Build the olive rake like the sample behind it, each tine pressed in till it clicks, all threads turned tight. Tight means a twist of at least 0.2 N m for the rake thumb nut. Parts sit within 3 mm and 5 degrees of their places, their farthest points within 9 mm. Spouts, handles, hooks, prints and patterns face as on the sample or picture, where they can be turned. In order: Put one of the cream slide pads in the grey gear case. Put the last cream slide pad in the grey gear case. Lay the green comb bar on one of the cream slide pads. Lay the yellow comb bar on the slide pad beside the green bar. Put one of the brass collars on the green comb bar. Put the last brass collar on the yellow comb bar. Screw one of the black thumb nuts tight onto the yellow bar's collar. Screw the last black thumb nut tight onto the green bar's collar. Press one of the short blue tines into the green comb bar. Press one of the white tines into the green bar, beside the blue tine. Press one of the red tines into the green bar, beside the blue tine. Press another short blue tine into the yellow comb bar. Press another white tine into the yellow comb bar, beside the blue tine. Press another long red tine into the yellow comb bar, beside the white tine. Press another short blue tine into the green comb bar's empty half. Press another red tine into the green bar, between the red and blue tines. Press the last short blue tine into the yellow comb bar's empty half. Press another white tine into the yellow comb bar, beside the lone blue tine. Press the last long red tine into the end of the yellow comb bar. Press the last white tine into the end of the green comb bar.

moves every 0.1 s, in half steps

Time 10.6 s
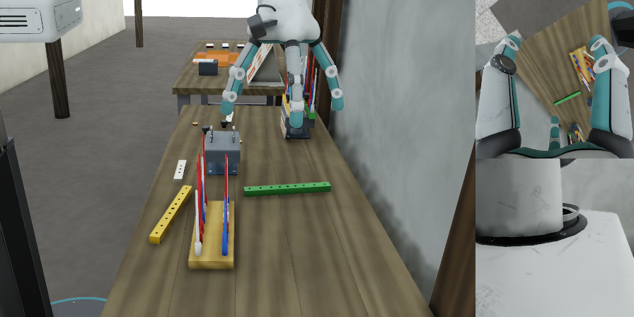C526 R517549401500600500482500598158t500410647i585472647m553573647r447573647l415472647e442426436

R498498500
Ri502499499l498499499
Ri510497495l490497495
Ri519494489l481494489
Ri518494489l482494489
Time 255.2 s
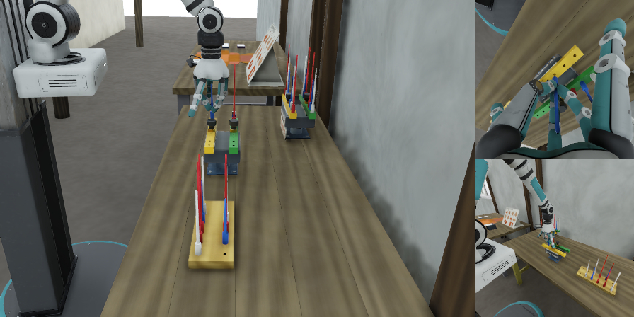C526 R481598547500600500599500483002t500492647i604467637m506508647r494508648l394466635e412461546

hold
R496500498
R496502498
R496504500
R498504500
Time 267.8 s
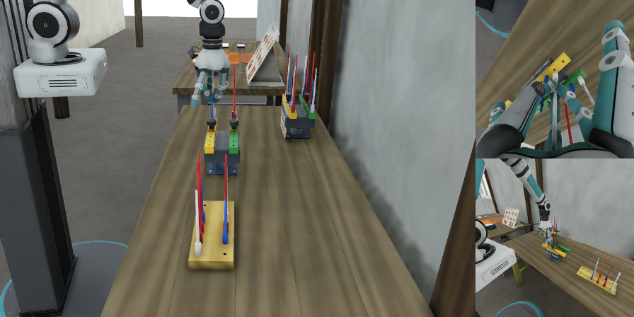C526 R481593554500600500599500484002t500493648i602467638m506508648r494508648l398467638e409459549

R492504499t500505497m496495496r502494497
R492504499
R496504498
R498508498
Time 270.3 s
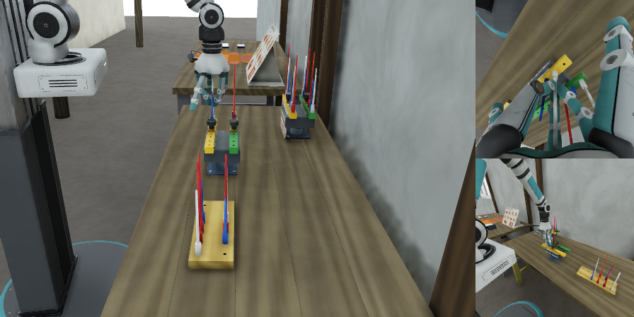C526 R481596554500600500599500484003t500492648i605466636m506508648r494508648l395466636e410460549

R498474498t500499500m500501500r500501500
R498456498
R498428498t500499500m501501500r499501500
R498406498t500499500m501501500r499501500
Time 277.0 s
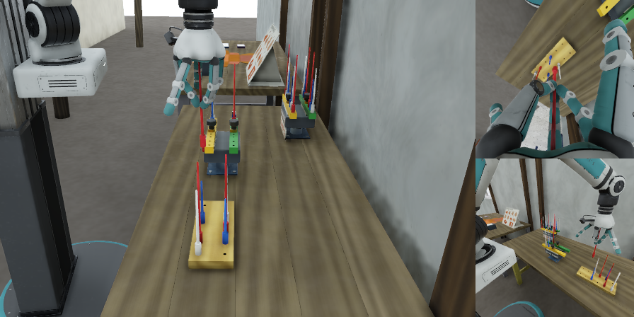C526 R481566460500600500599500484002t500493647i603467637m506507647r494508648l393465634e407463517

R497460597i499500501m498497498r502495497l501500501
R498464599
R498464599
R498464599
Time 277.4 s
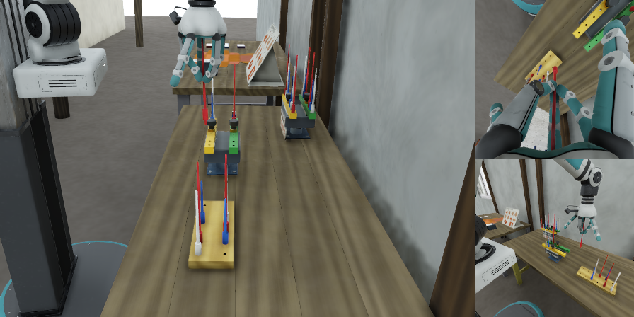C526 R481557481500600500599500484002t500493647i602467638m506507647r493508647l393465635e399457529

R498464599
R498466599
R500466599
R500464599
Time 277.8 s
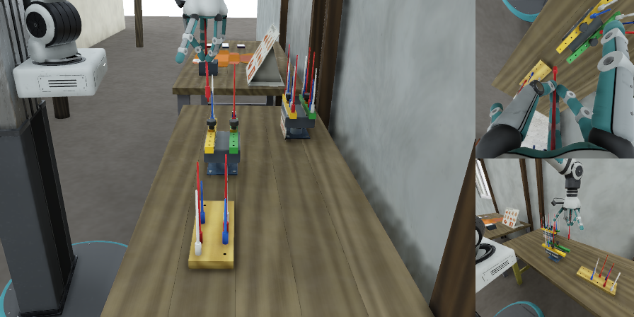C526 R481551500500600499599500484002t500493647i602467638m506507647r493508647l393465635e391453538

R497464597
R497464597
R497466597
R499466597
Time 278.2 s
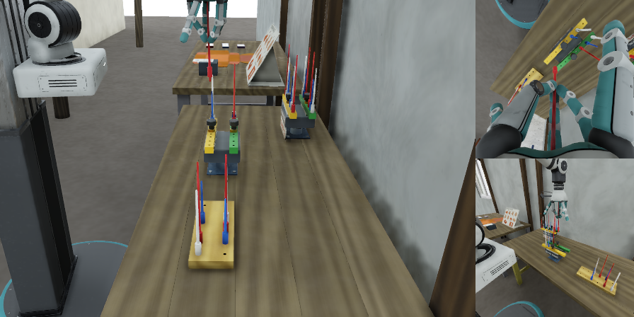C526 R481543525500600499599500484002t500493647i602467638m506507647r493508647l393465635e384451543

R499466597
R499470597
R499482597
R499498595
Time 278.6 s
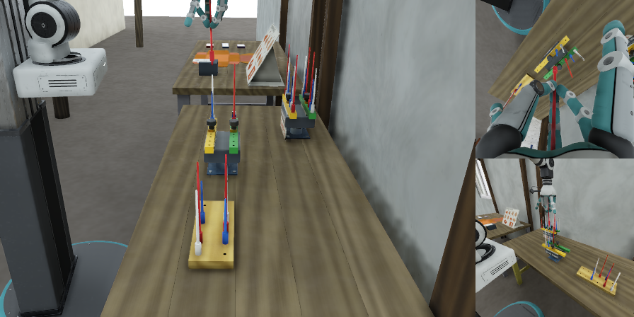C526 R481537544500600499599500484002t500493647i602467638m506507647r493508647l393465635e382451546

R498526581
R498554560i501500499m499498498
R500580536
R500594518
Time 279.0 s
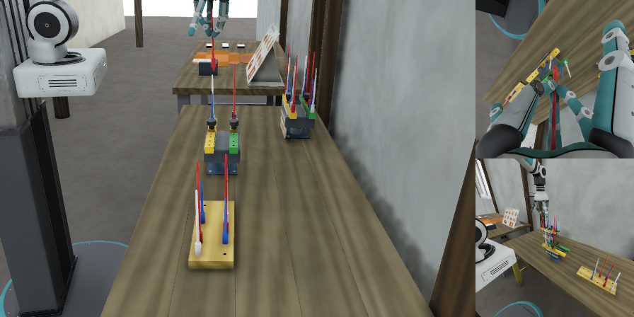C526 R481545561500600499599500484002t500493647i602467638m506507647r493508647l393465635e386452548

R499602506i499500500
R498602500
R498598498
R498592498
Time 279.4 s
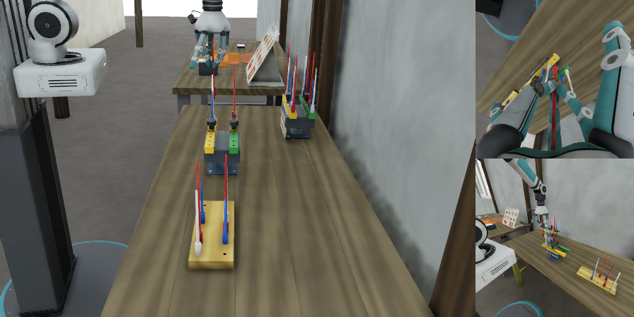C526 R481568563500600500599500484002t500493647i601467638m506507647r493508647l394465635e395454549

R498572498
R498548496
R498522496
hold
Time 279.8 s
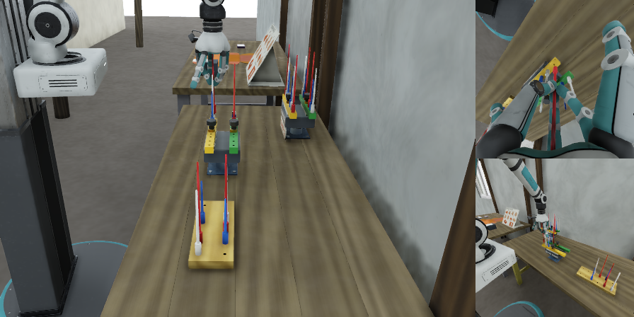C526 R481582562500600500599500484002t500493647i601467638m506507647r493508647l394465635e402456550

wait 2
R498498498
hold
R498498496t500505497m499499500
hold
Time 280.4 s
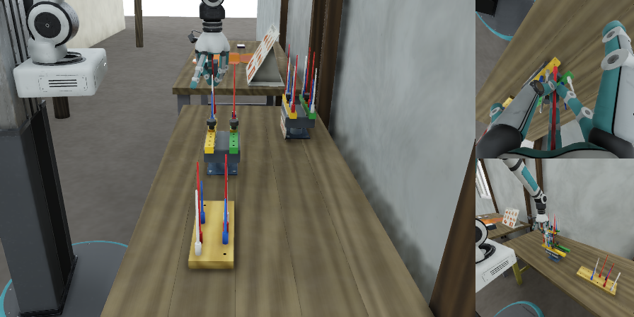C526 R481582562500600500599500484002t500493647i601467638m507508647r493508647l394465635e402456550

R498498496
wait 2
R494504499
R490508499
R492506499
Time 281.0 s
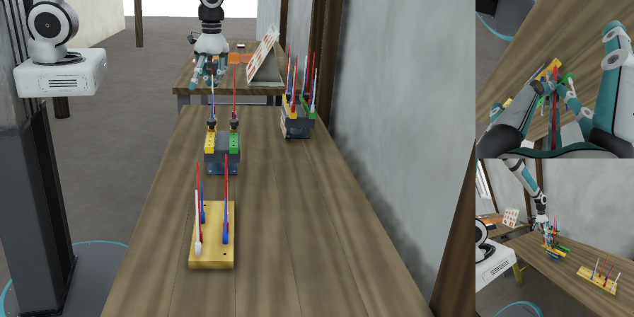C526 R480583562500600500599500484002t500493647i601467638m507508647r493508647l394465635e402456550

R498504498
R498506498
R498510498
R498510498
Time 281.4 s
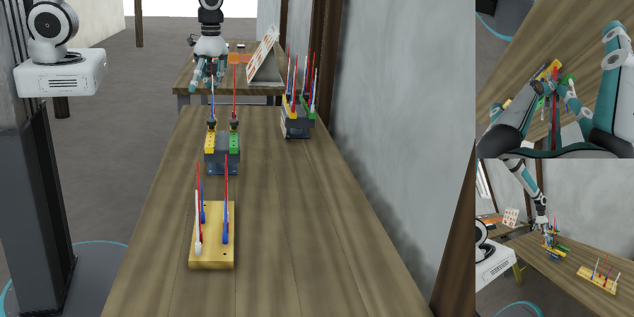C526 R480585562500600500599500484002t500493647i601467638m507508648r493508647l394465635e403456551

R498508498
R498504498
hold
hold
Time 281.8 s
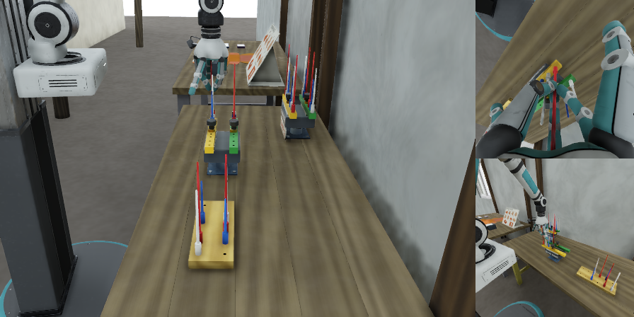C526 R480587562500600500599500484002t500493647i601467638m507508648r493508647l394465635e404457551

hold
R502510498
R504520498t500504498i501500500r502495498
R504520498i502500499l499500499
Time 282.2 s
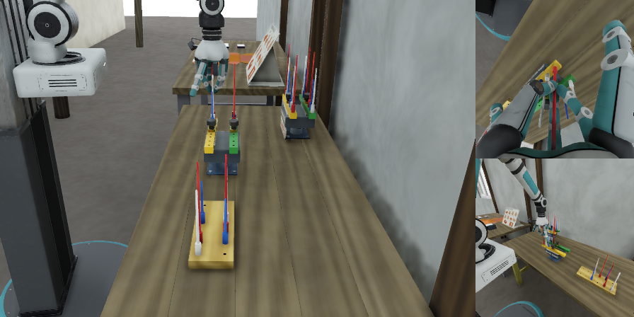C526 R480588562500600500599500484002t500493647i602467638m506507647r493508647l394465635e405457551

R500524496i502499499r502496498
R496524496t500503498m497498498r504497498
R494520499i501499499r503497498l501500500
R494510499i501500499
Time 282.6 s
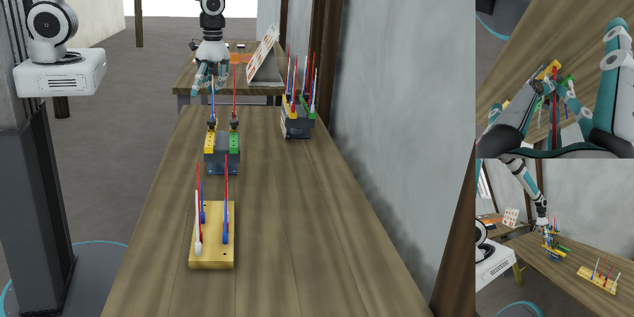C526 R481588562500600500599500484002t500492647i604466637m506507647r494508647l394466635e406458551

R494498497l502500501
R496488496
R496478498
R496480498
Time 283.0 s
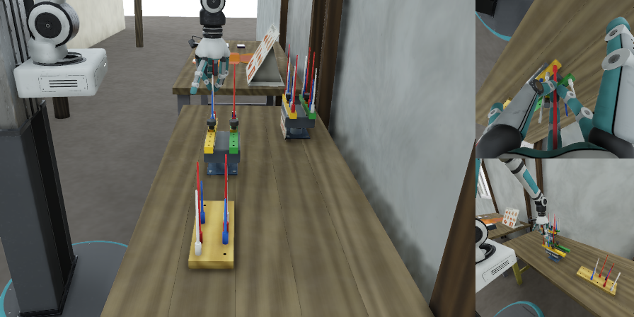C526 R481586562500600500599500484003t500493647i604466636m506508647r493508648l395466635e404457551

hold
hold
R498494498t500502499i501500500m498497498r503497498
R498490498t500501500i501500500m499499500r501499500
R498474498t500499500i499500500m500501500r500501500
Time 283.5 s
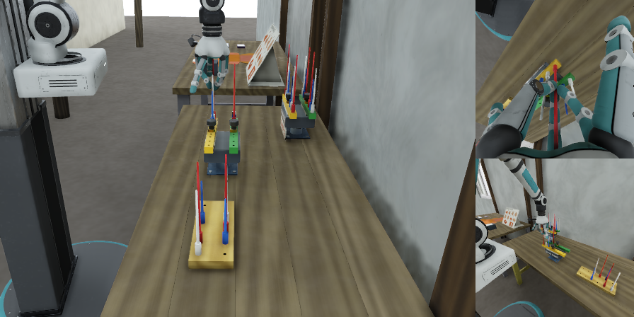C526 R481585562500600500599500484004t500493647i606466635m507509648r493509648l395466635e403457551

R498454498i499500500
R498428498i499500500m501501499r499501499
R498406498t500498500
R500394496t500496500i502500499m502502500r498502500l499500499
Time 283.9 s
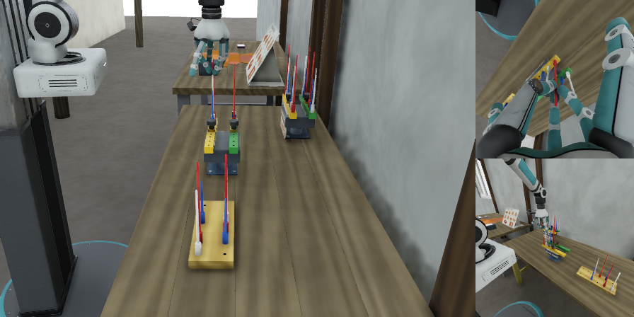C526 R480570562500600500599500484006t500492647i604466636m507510647r492510648l395466635e394454549

R499392492t500493500i505498496m503504499r498504499l496499497
R500402478t500493500i506498495r498504499l494498495
R498418460500500500500t500495500i506498495
R498450436500500498500l496499497
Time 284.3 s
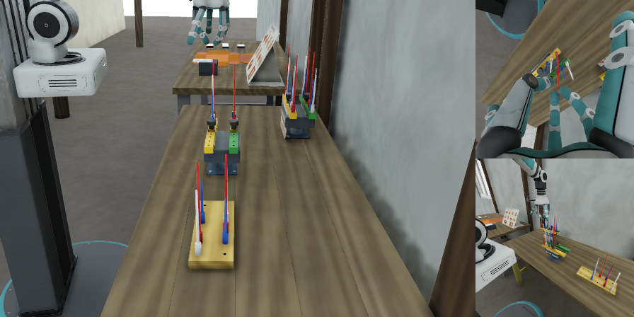C526 R481551559501600500599499484016t500485646i609465632m510513646r490513647l391464632e385451547

R498482418l497499498
R499514406
R500536400500500498500
R498548400
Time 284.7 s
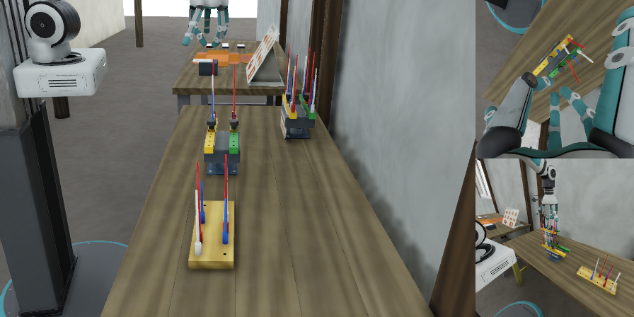C526 R481550538502600501599498484018t500483646i612464630m510514646r490514647l387463629e385451545

R498550402498502498500
R498550402498500496500
R498550402
R496550402
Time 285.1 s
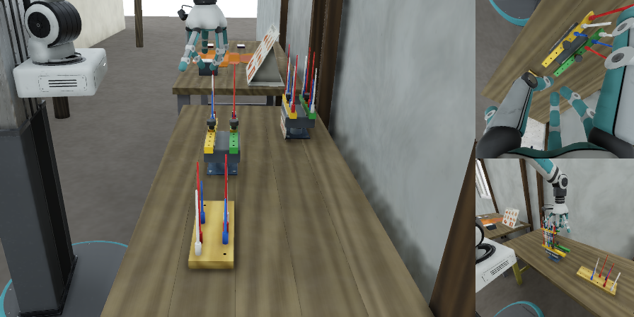C526 R481560519504600501599497484018t500483646i612464630m510514646r490514647l387463629e391453540

R498550402498500498500
R498550402498502496500
R499550404
R499550404500500498500
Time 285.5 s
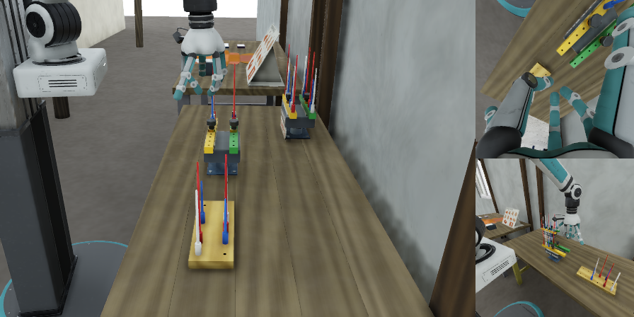C526 R480572498505600500599495484018t500483646i612464630m510514646r490514647l387463629e400456532

R498550402500500496500
R498550402
R497550404
R499552406498500498500
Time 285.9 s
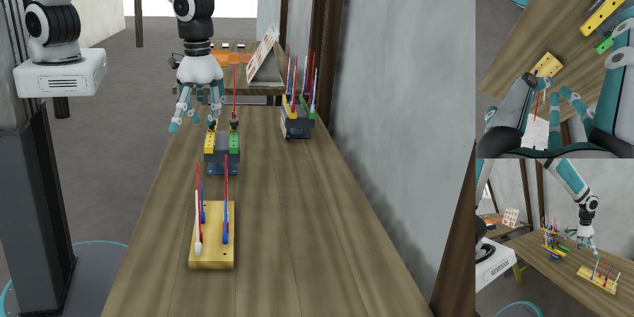C526 R481585473506600501598494484018t500483646i612464630m510514646r490514647l387463629e408463520

R499556408498500496500
R498562414
R496568422
R498578444500500498500
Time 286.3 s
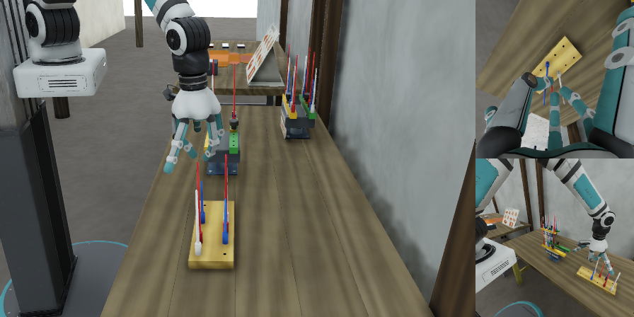C526 R481599454508600501598492484018t500483646i612464630m510514646r490514647l387463629e415473506

R499586470
R499592490498500498500
R498594500
R498576502
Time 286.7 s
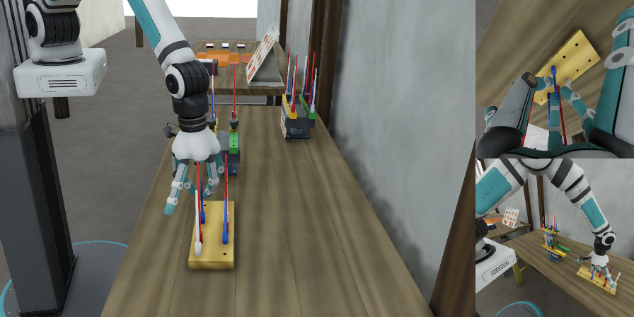C526 R481619450508600501598492484018t500483646i612464630m510514646r490514647l387463629e422485498

R498552502
R496524502
hold
R496498502
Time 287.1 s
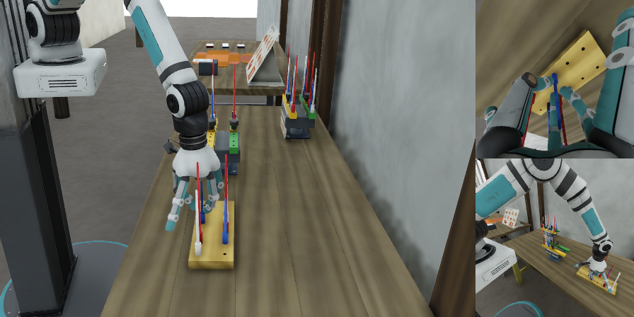C526 R481627450509600500598491484018t500483646i612464630m510514646r490514647l387463629e424489496

R498498502
hold
hold
R498496502
R498496504
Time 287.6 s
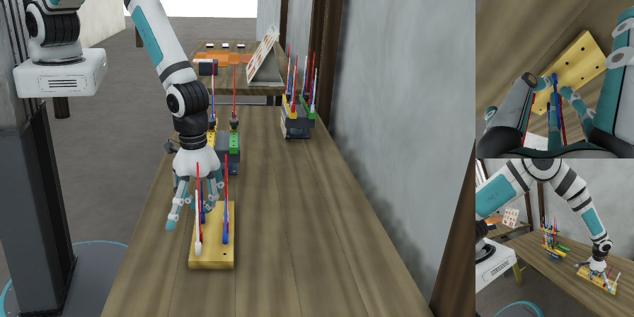C526 R481626450509600500598491484018t500483646i612464630m510514646r490514647l387463629e424489496

hold
hold
hold
R498504502t500503500m498497500r502497500
R498510502t500505500m497496500r503496500
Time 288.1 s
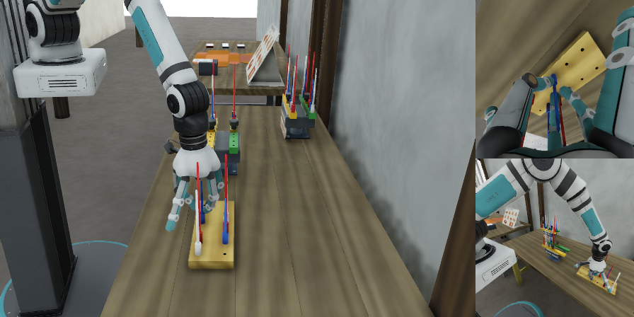C526 R481627450509600500598492484015t500485647i612464630m509513647r490513647l387463629e425489496

Rt500505500m497496500r503495500
Rt500505500m497496500r504495500
Rt500505500m497496500r504495499
Rt500505500m497496500r504494500
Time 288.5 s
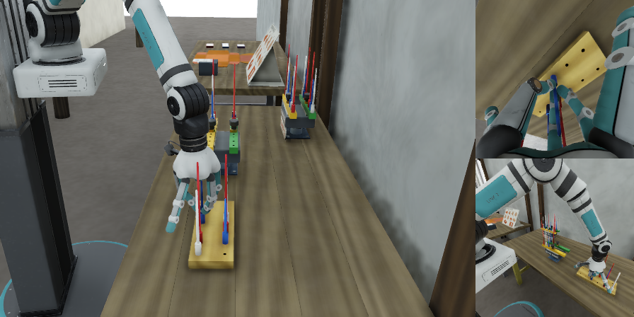C526 R481628450509600500598491484005t500491647i612464630m507509647r493508648l387463629e425490496

Rt500502500m496495501r504494502
Rm496495501r502497498
Rt500505497i498501502m497497497r504495494l501501501
R498496500i495502505l503501503
